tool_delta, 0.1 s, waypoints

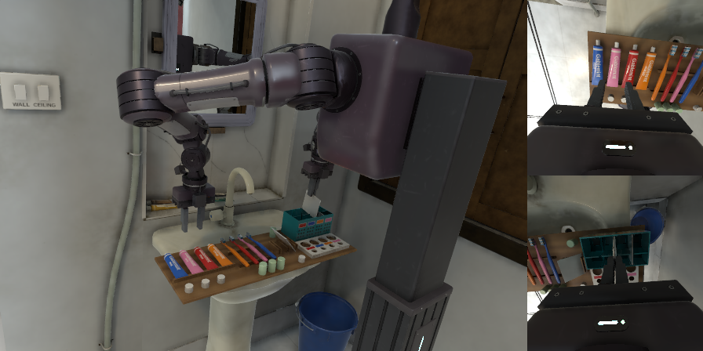R 229 447 1215, -6 99 10, 83 0 56, 3. L -152 481 923, 0 100 0, 81 0 58, 36. Base. Camera 623, 4 31 95, 99 -11 0

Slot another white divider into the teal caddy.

R505500516501487500497 L500500500499501500500 B500500500
